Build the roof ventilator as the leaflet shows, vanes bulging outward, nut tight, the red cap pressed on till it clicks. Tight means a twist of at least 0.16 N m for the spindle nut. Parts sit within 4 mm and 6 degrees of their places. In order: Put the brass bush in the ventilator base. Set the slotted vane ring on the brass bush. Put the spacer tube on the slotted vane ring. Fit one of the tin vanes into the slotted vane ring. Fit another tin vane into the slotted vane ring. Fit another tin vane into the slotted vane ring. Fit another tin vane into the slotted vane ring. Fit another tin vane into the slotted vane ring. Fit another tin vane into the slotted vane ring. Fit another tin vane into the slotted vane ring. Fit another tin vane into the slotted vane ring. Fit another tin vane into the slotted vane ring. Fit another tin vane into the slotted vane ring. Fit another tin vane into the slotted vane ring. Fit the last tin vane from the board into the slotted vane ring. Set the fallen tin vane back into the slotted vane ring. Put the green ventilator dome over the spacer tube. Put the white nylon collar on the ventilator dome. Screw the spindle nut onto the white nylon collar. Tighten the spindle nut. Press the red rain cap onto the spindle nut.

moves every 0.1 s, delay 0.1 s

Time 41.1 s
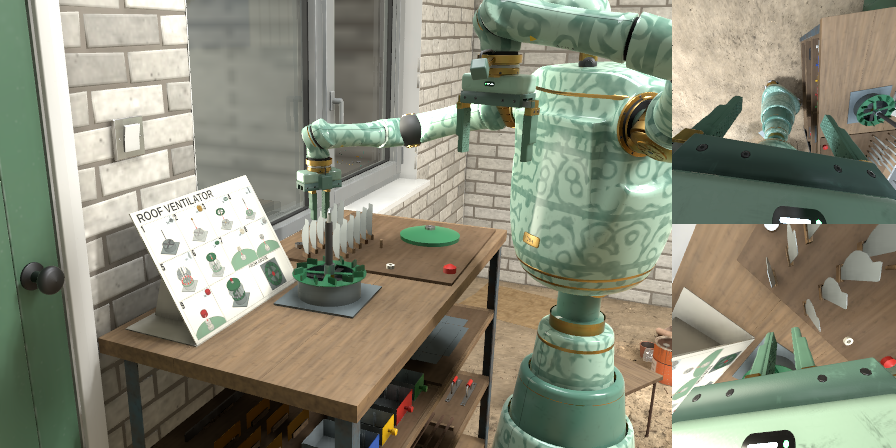C516 R486619674500600500587500550022e550565710 L563548519500600500431500572110e625509486

hold
R502500500
R510500504
R518501507
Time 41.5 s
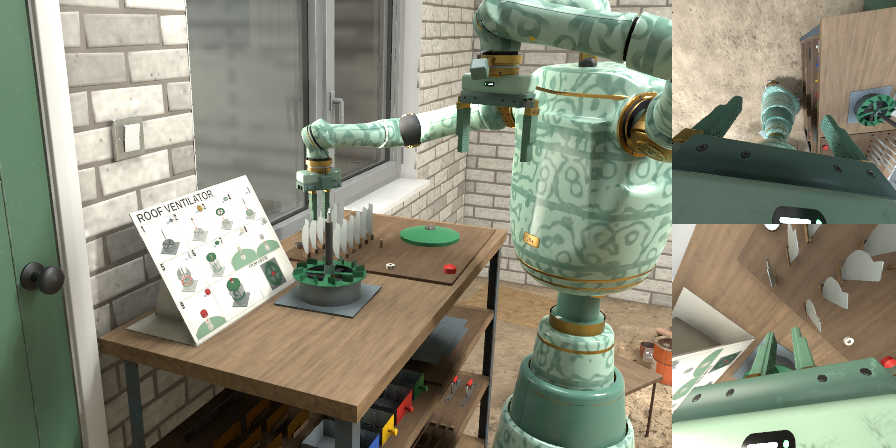C516 R486619674500600500587500550022e550566710 L563548519500600500431500572110e625509486

R523503510
R524506510
R519513508
R512518505500499499500
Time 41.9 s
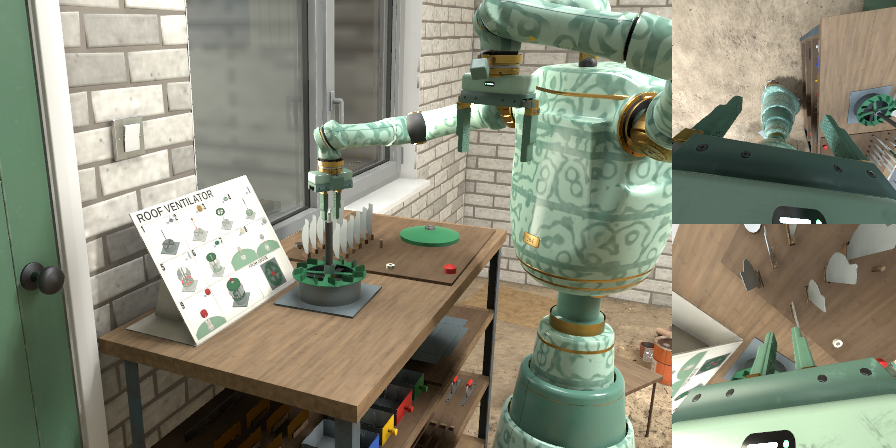C516 R495621677499600500587501550022e556565717 L563548519500600500431500572110e625509486

R505519502
R502516501
R501512501
R500508501500500500478
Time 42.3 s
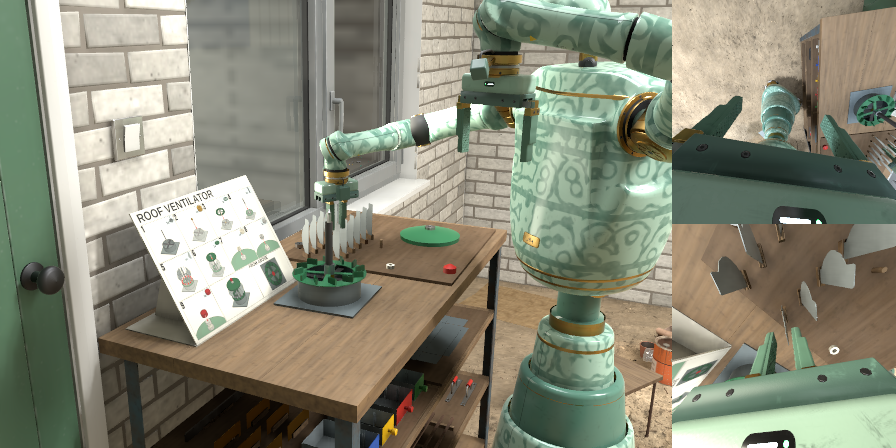C516 R498629678500600500586500551022e558567719 L563548519500600500431500572110e625509486

hold
hold
R500500499
R500499499
R500492499
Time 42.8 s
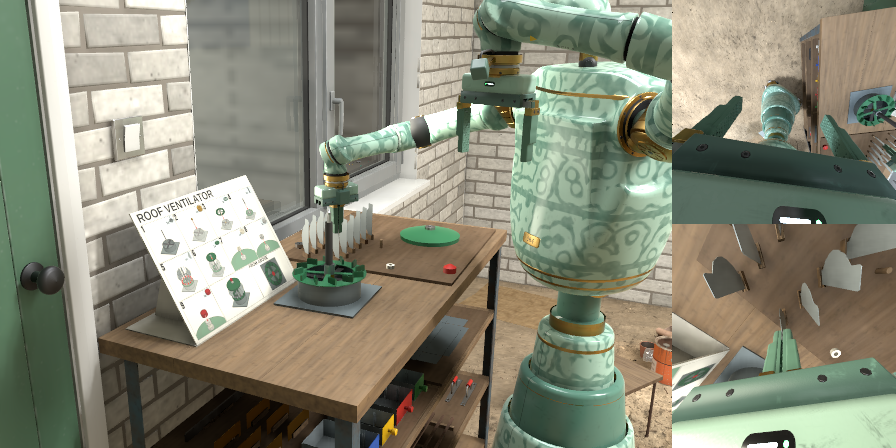C516 R498630679500600500586499551001e558568718 L563548519500600500431500572110e625509486

R501484499
R501477497500502501500
R502475492500505501500
R506478477502513501500
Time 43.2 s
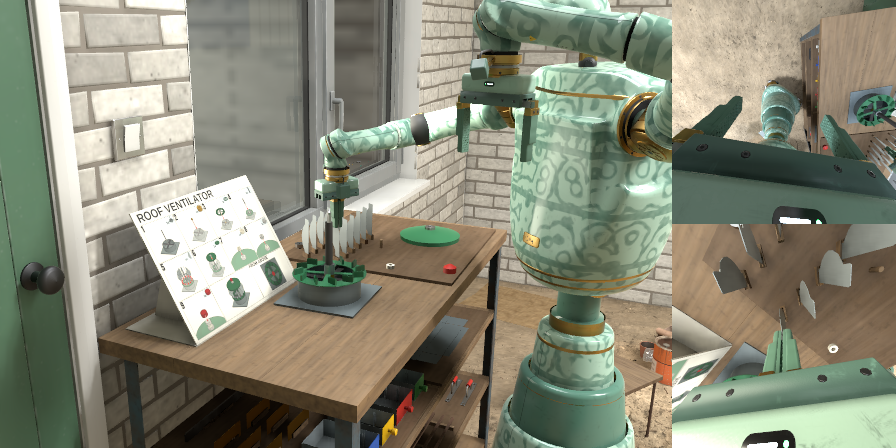C516 R498623677500600501587500549001e557565719 L563548519500600500431500572110e625509486

R510482461503522502500
R513481449504528502500
R515478443505531501500
R515478441504532500500
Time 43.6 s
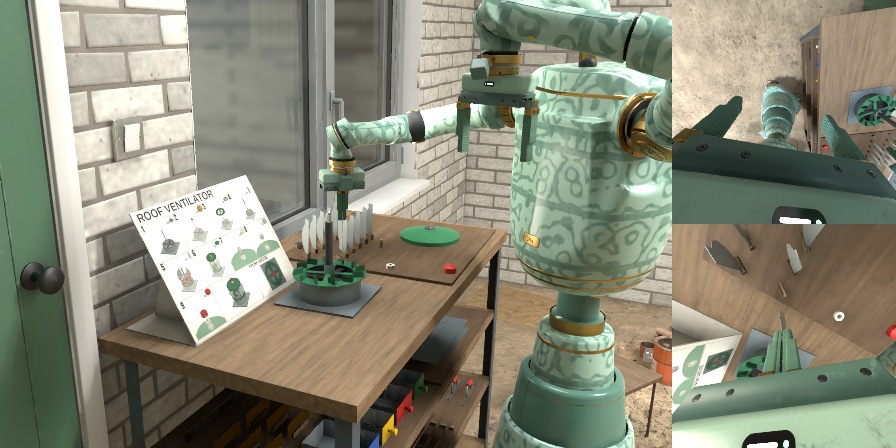C516 R503615661498600505598501519001e549563711 L563548519500600500431500572110e625509486

R515480442501532500500
R512483447497528501500
R509488457493522501500
R506500472493515501500
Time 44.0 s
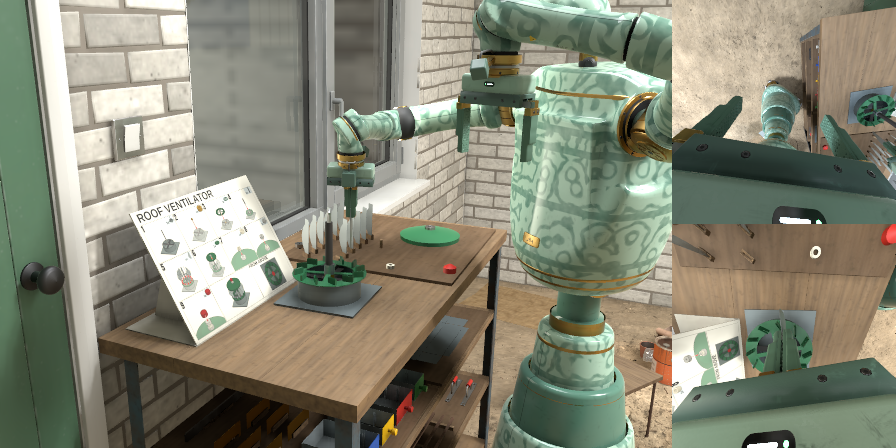C516 R508607638500600506597501477001e541558698 L563548519500600500431500572110e625509486

R503511486496508501500
R501511495
hold
R500500500499500500500
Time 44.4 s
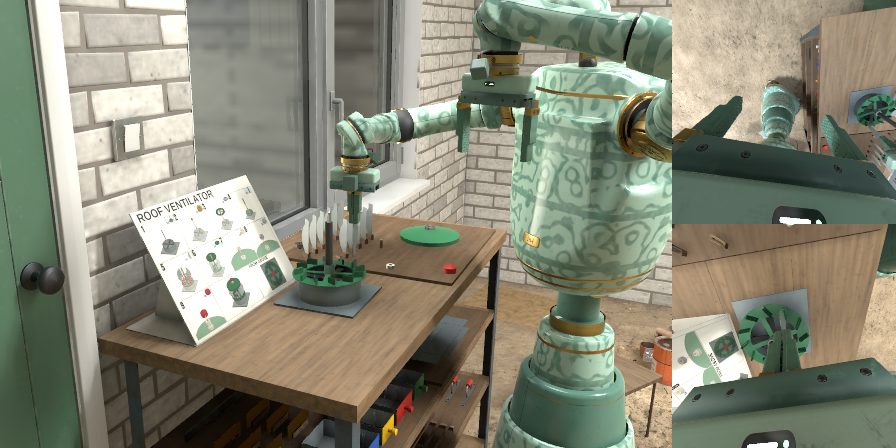C516 R509610632500600501594500467001e541561697 L563548519500600500431500572110e625509486

hold
hold
hold
hold
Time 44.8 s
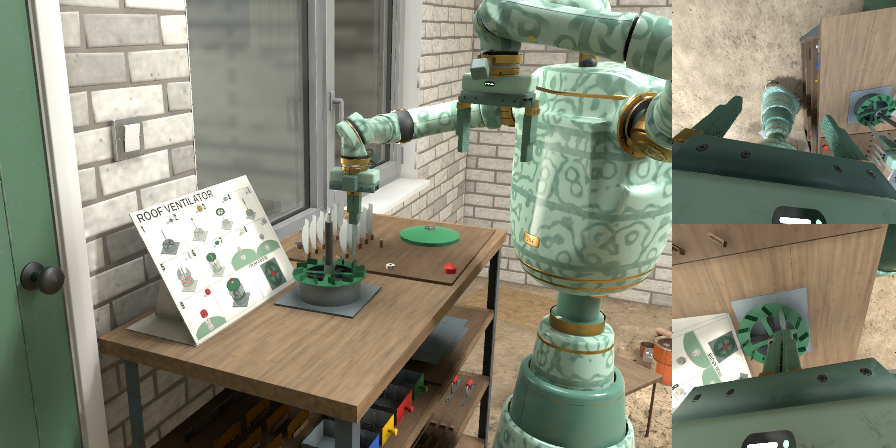C516 R509610632500600500594500467001e541561697 L563548519500600500431500572110e625509486

R501500500
R501502499
R501504499
R501505500
R501505500
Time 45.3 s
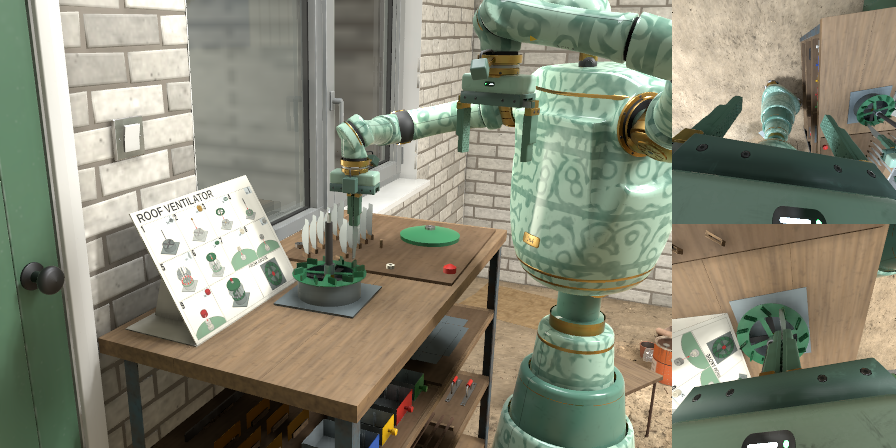C516 R509611632500600500594500467001e541561697 L563548519500600500431500572110e625509486

R501505500
R500505500500499500500
R500505501500498500500
R500505502500497500500
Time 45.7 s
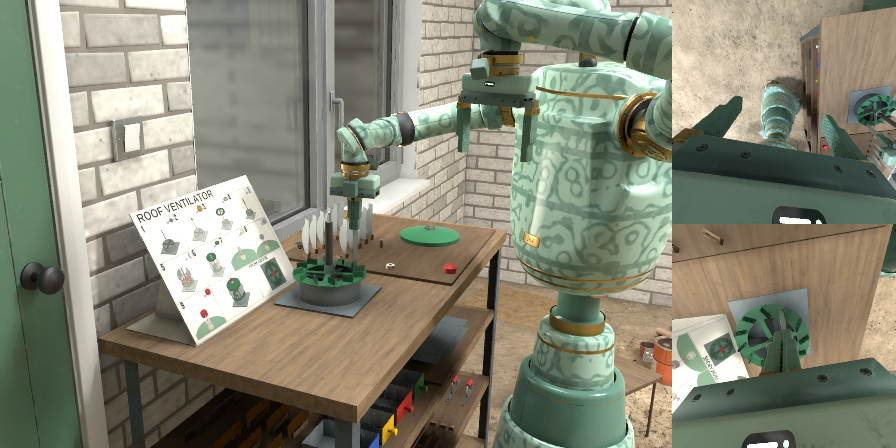C516 R509614632500600500595500468001e542563696 L563548519500600500431500572110e625509486

R499505502500497500500
R499503501
hold
hold
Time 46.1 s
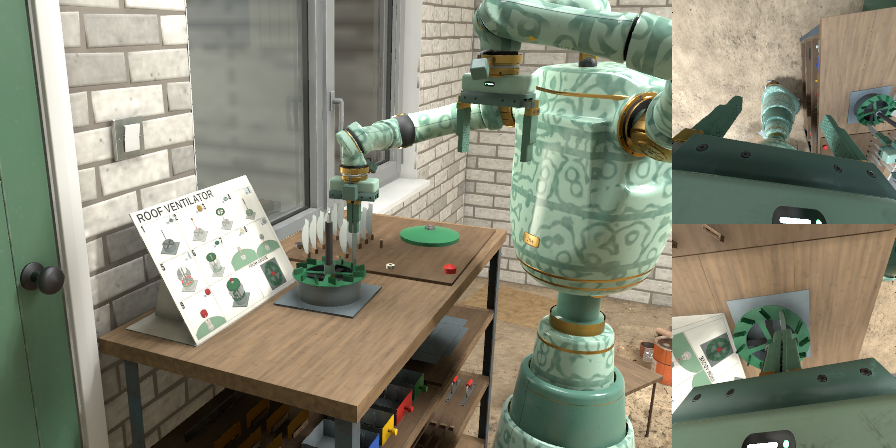C516 R509616632500600500596500471001e542564697 L563548519500600500431500572110e625509486

R500500501500500500521
R500498501
R500490500
R500480500
R500475503500498500500
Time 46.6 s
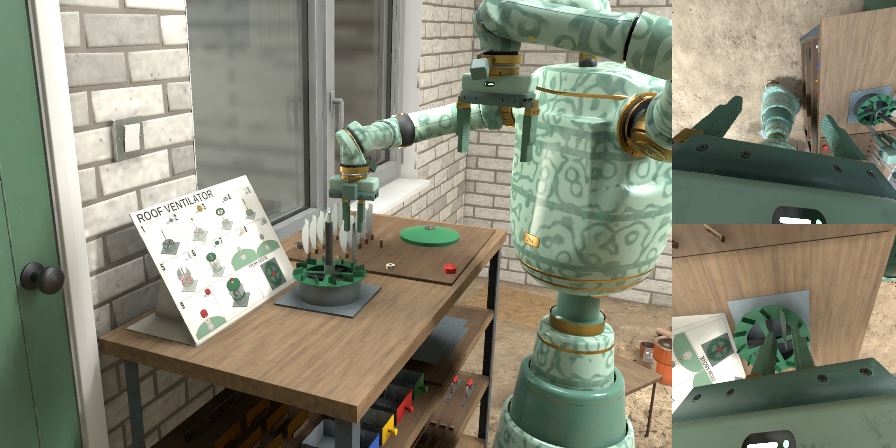C516 R509613632500600500596500471022e542562697 L563548519500600500431500572110e625509486

R498476510500495500500
R492486525500488500500
R485498541500481500500
R482510552500476499500
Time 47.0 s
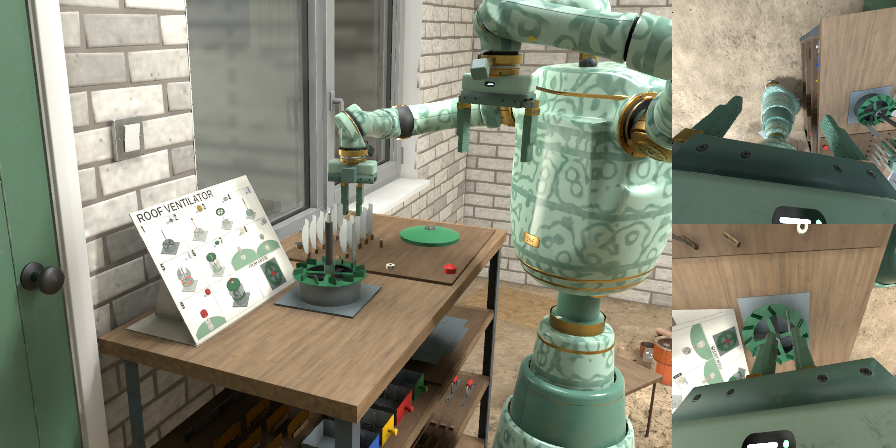C516 R506605639500600500599500483022e544559703 L563548519500600500431500572110e625509486

R481515556500474499500
R482518558500473500500
R482518557500473500500
R482516555501474501500
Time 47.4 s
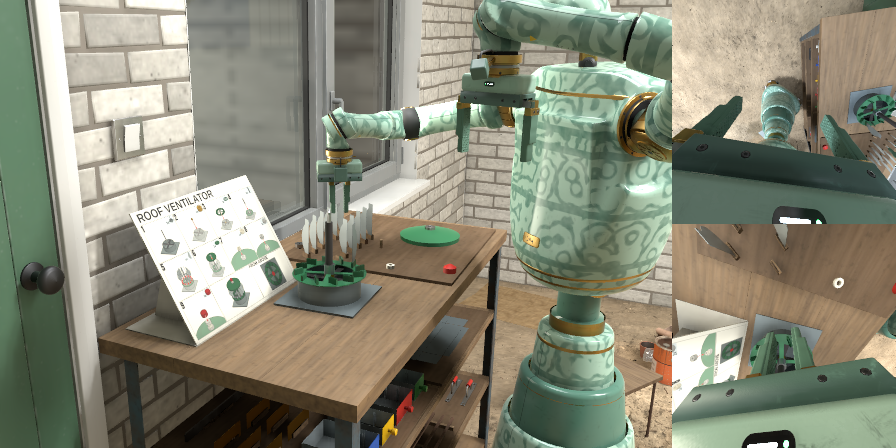C516 R499611660501600500599499515022e550561712 L563548519500600500431500572110e625509486

R482514551501475501500
R489512538500482500500
R497511525500489500500
R500506512
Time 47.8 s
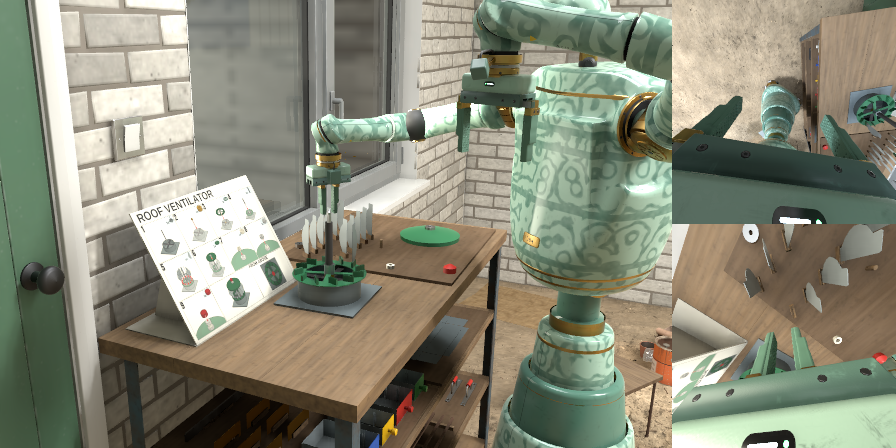C516 R492618681501600499588500548022e555563718 L563548519500600500431500572110e626509486

hold
hold
R501500499
R502500500
